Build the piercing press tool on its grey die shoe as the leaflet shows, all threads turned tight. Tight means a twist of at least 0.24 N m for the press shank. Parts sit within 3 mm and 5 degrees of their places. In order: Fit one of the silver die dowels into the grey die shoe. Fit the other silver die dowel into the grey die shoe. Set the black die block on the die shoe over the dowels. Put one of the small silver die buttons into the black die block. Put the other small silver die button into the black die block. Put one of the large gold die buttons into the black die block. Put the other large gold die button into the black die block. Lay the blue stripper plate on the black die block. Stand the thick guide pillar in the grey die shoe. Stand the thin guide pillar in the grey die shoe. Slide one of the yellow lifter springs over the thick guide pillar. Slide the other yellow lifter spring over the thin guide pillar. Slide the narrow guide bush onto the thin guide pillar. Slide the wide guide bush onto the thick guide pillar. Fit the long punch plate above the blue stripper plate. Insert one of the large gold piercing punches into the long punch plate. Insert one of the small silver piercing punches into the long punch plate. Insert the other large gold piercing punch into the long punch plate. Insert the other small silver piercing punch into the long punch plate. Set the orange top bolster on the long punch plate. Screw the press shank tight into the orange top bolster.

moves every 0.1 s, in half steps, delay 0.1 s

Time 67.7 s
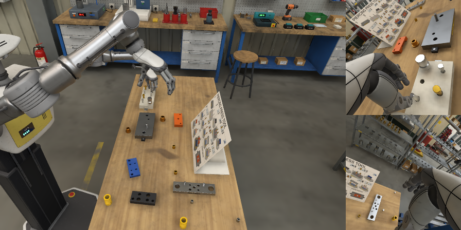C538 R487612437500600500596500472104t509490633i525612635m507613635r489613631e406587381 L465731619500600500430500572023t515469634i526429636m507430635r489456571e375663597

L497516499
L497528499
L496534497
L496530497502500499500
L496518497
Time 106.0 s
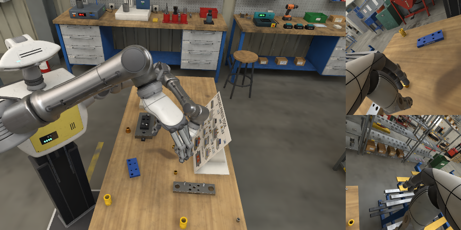C538 R502613361500600500571500430104t509490633i525612635m507613635r489613631e404587349 L522730459501600498570501572025t515470634i526429635m506429636r489456571e491659542

B506503488
hold
hold
hold
hold
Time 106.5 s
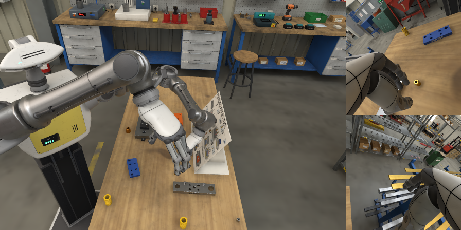C538 R500612356500600500569500428104t509490633i525612635m507613635r489613631e403587347 L523729453502600497572501569025t515470634i526429635m506429636r489456571e495659538

hold
hold
hold
hold
hold
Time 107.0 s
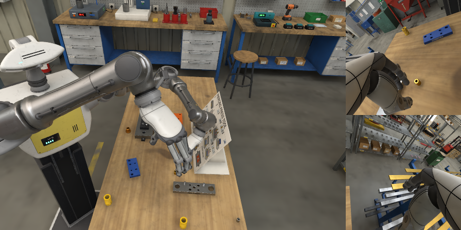C538 R501612356500600500569500428104t509490633i525612635m507613635r489613631e403587347 L524729453502600497572501569025t515470634i526429635m506429636r489456571e495659538

hold
L505500491500494500500
L513500480500486500500
L522502467500476500500
L532504456500468500500
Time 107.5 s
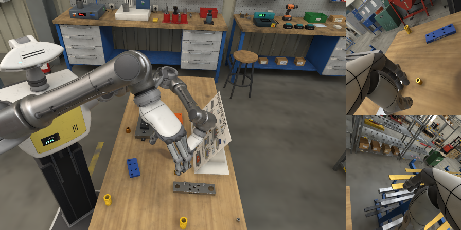C538 R501612356500600500569500428104t509490633i525612635m507613635r489613631e404587348 L526730450502600498567501574025t515470634i526429635m506429636r489456571e496662537

L538506450500464500500
L539506448498462501500
L541504447498460501500
L541504447499460498500
L541504447499460498500
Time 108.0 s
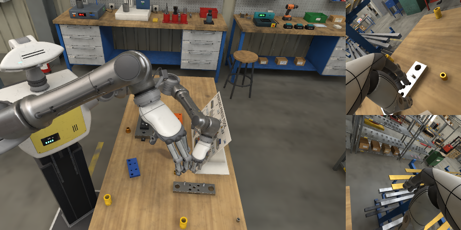C538 R501612356500600500569500428104t509490633i525612635m507613635r489613631e403587348 L537732437500600498538502592025t515470634i526429635m506429636r489456571e499669529

L539506448499460498500
L539504448499460498500
L541504447499460498500
L541506447499460498500
L539506448499460498500
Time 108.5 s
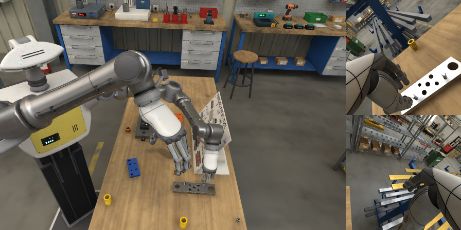C538 R501612356500600500569500428104t509490633i525612635m507613635r489613631e403587348 L549734423500600499503501600025t515470634i526429635m506429636r489456571e502675519

L539504448499460498500
L539504448499460498500
L540504445499462498500
L540506445501460497500
L539506448501460497500
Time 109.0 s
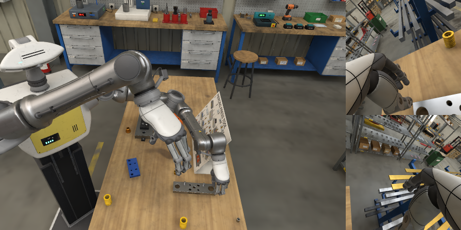C538 R501612356500600500569500428104t509490633i525612635m507613635r489613631e403587348 L560736409499600499467501595025t515470634i526429635m506429636r489456571e505683505

L539506448501460497500
L541504447501460497500
L541504447501460497500
L539504448501460497500
L539506448501460497500
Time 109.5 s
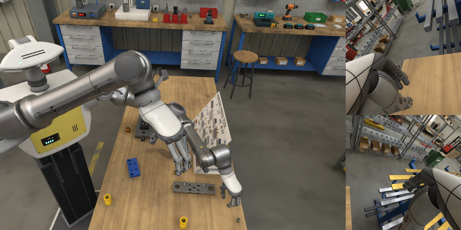C538 R501612356500600500569500428104t509490633i525612635m507613635r489613631e403587348 L572738395499600500436499577025t515470634i526429635m506429636r489456571e506689485

L539506448501462497500
L536504451501464497500
L526502463500472496500
L517500476500480496500
L506498490
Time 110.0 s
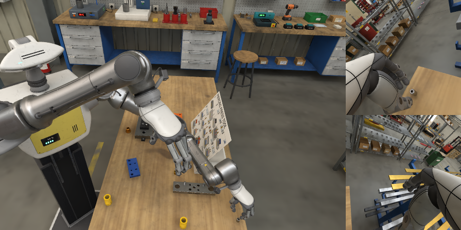C538 R501612356500600500569500428104t509490633i525612635m507613635r489613631e404587348 L581740383499600500416499554025t515470634i526429635m506429636r489456571e504690466

hold
hold
hold
L497506499
L496516500
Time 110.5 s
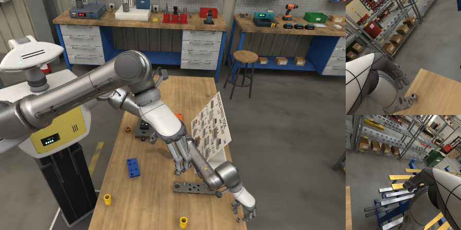C538 R501612356500600500569500428104t509490633i525612635m507613635r489613631e404587348 L582741382500600500414500552025t515470634i526429635m506429636r489456571e504690464

L496526502
L496532502
L496530502
L496520500
L496508500
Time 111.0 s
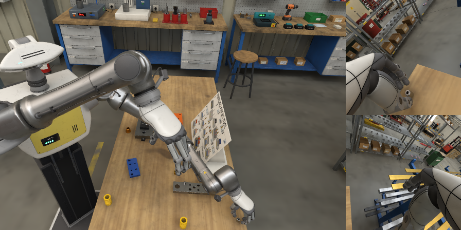C538 R501612356500600500569500428104t509490633i525612635m507613635r489613631e404587348 L582748382500600500414500552025t515470634i526429635m506429636r489456571e502693463

hold
L496496502
hold
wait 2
Lt501497500i500503500m501504500
Lt501495500i500504500m501505500
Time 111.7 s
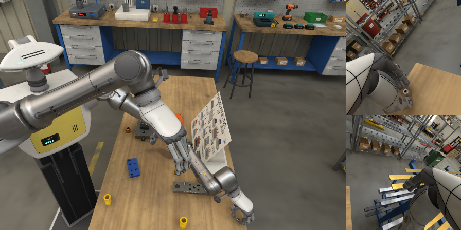C538 R501612356500600500569500428104t509490633i525612635m507613635r489613631e404587348 L582749382500600500414500552024t515469634i526430635m507429636r489456571e502693463

Li500505500m500505500
Lt501496500i500505500m500506500
Lt501496500i500505500m500506500
Li500505500m500506500
Lt501496500i500505500m500506500
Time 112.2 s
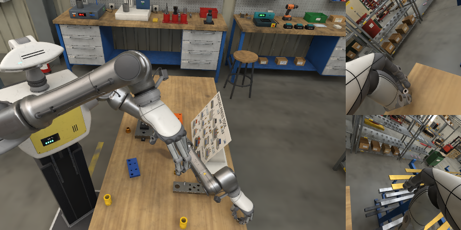C538 R501612356500600500569500428104t509490633i525612635m507613635r489613631e404587348 L582749382500600500414500552009t516463634i526437635m507439636r489456571e502693463

Lt500501500i500505500m500501499
Lt500498500i499501500m500502499
Lt501493498i499502499m500503498r500500499
Lt501488496i499503498m499505498r500500497
Lt501491497
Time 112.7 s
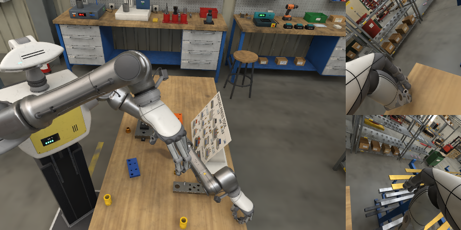C538 R501612356500600500569500428104t509490633i525612635m507613635r489613631e404587348 L582749382500600500414500552006t516462634i526439636m507440635r489456570e502693463

L496488500t500493498r500500497
L496472500t500494498r500500497
L496446502t500494498r500500497e515476504
L496418502
L496398500t500492498r500499497
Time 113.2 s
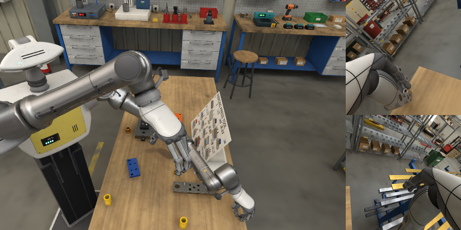C538 R501612356500600500569500428104t509490633i525612635m507613635r489613631e403587348 L582739382501600500414500552005t517462634i526440635m506441635r489456565e505689466

L497388499t500491497i499504498
L497384499t500490497i498505498m500504498r500499497
L496386500t500490497m500505498
L496386500t500490497r500499498
L497386499t500490497i499506498
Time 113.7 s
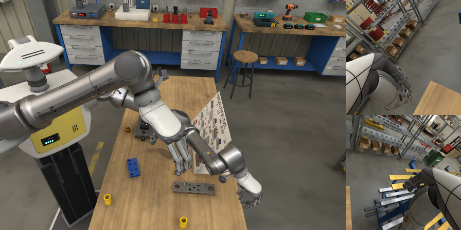C538 R501612356500600500569500428104t509490633i525612635m507613635r489613631e403587348 L582713382501600500414501552005t517461634i525439635m506441635r489455562e509681467

L497384499t500490497r500499499e521438483
L496384500t500490497
L496386500t499491497
L496390500t499491497
L498406501t499491497
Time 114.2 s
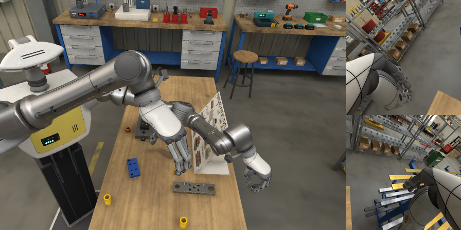C538 R501612356500600500569500428104t509490633i525612635m507613635r489613631e403587348 L582681382500600500414500552004t517461634i526439635m506441635r489454560e515663465

L496434500t499490497
L496462500t499490497
Lt499490497
Lt499491497m500504498
L496498502t499491497
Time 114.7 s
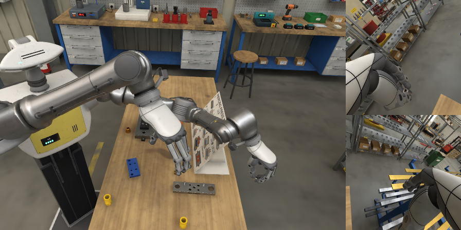C538 R501612356500600500569500428104t509490633i525612635m507613635r489613631e404587348 L582672382500600500414500552004t517461634i526439635m506441635r489454560e515658463

Lt499491497
Lt499490497
Lt498490497
L494496501t498490497
Lt498491497
L496498500t498491497
Lt498490497
Lt498490497
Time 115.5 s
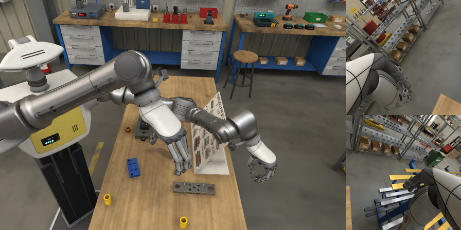C538 R501612356500600500569500428104t509490633i525612635m507613635r489613631e403587348 L582672382500600500414500552004t517461634i526439635m506441635r489454560e515658463

Lt498490497
Lt498491497 B499498505
Lt498491497 B497496513
Lt498490497 B495493523
Lt498490497 B492489532
Lt497490497 B490486541
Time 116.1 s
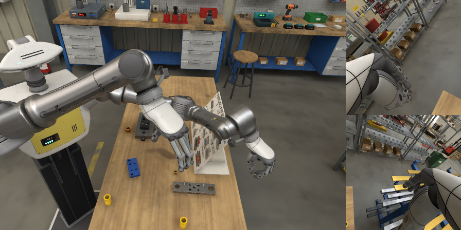C538 R503612362500600500573500431104t509490633i525612635m507613635r489613631e406587350 L583672392500600500412500548004t517461634i526439635m506441635r489454560e511658472

Lt497491497 B489483549
Lt497491497 B487481557
Lt497490497 B485479564
Lt497490497 B484477569
Lt497490497 B484474575
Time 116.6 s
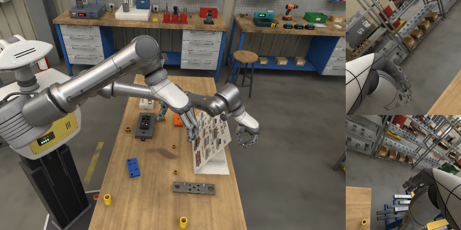C538 R507612390500600500585500447104t509490633i525612635m507613635r489613631e415587359 L579672435500600500404500529005t517461634i526439635m506441635r489454560e491658500

Lt497490497 B483473579
Lt497491497 B482472581
Lt497490497 B482472583
Lt497490497 B482472583
Lt497490497 B482472582
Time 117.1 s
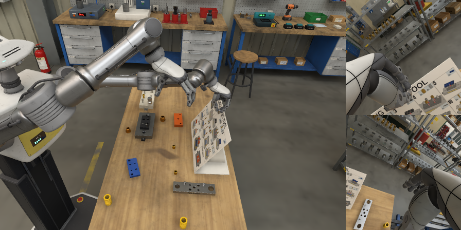C538 R502612430500600500597500475104t509490633i525612635m507613635r489613631e424587373 L557671495500600500400500499005t517461634i526439635m506441635r489454560e454658531

Lt496490497 B482472580
Lt496490496 B483473577
Lt496490496 B484475574
Lt496491496 B485477569
Lt496491497 B486479562
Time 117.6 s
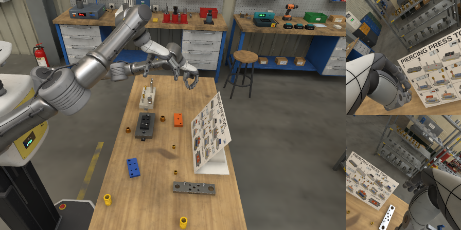C538 R487612466500600500600500503104t509490633i525612635m507613635r489613631e428587389 L521671543500600500404500471004t517461633i526439635m506441635r489454560e413658549

Lt496491497 B488482554
Lt496491497 B489485547
Lt496490497 B491487539
Lt496490497 B493490529
Lt496490497 B495493520
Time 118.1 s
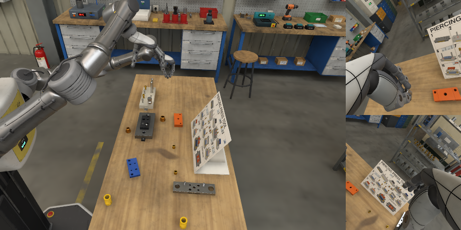C538 R472612485500600500598500521104t509490633i525612635m507613635r489613631e428587398 L492672568500600500411500454005t517461633i526440635m506441635r489454560e388658553

Lt496490497 B498497510
Lt495490497
Lt495490497
Lt495490497
Lt495490497m500503499
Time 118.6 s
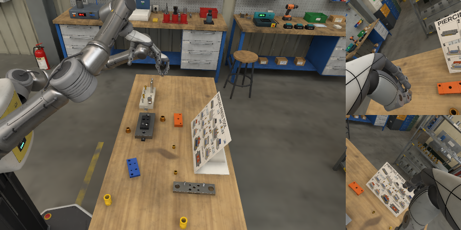C538 R470612488500600500597500523104t509490633i525612635m507613635r489613631e428587400 L488672571500600500412500452005t517461634i526440635m506441635r489454560e385658554

Lt495490497
Lt495490497
Lt497494498i499504499
Lt497494498
Lt497494498
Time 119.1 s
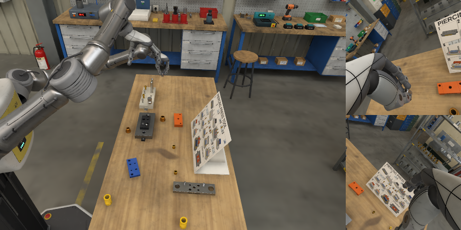C538 R470612488500600500597500523104t509490633i525612635m507613635r489613631e428587399 L488671571500600500412500452005t517461634i526439635m506441636r489454560e385658554

Lt497493498m500503499
L496500495t497493498
L496512495t497493498
L496530497t497493498
L499558498t497493498
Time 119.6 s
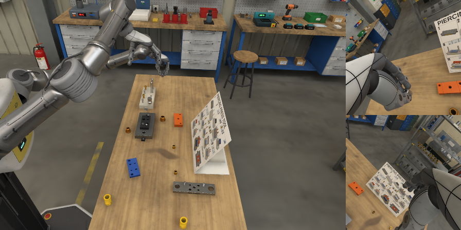C538 R470612488500600500597500523104t509490633i525612635m507613635r489613631e428587399 L488674571500600500412500452005t517462634i526439635m506441636r489454560e384660554

L499580498t497493498
L498594496t497493497m500503498
L497598495t497493497
L496600495t496493498
L496600497t496493499
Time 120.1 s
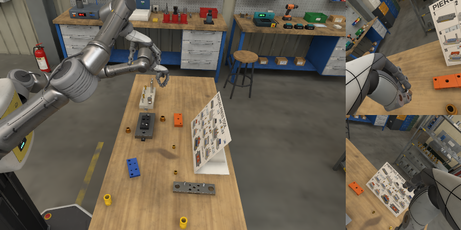C538 R470612488500600500597500523104t509490633i525612635m507613635r489613631e428587399 L488697571500600500412500452005t517462633i526439635m506441635r489454560e380674553

L498598496t497493498
L498598496t496492498
L498596496t497491497i499505498e496536482
L496586497t497490496m500504498
L496562497t496490496
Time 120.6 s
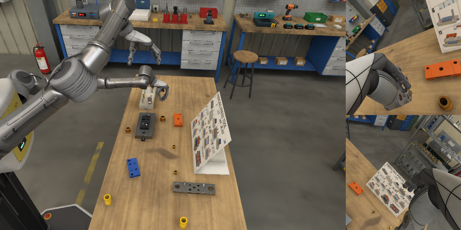C538 R470612488500600500597500523104t509490633i525612635m507613635r489613631e428587399 L488724571500600500412500452005t517462634i526440635m506441635r489454560e377684549

L496538497t496490497
L496514497t497494499i499504499m500503499
L498502496t497494499
Lt497494498
Lt497493498
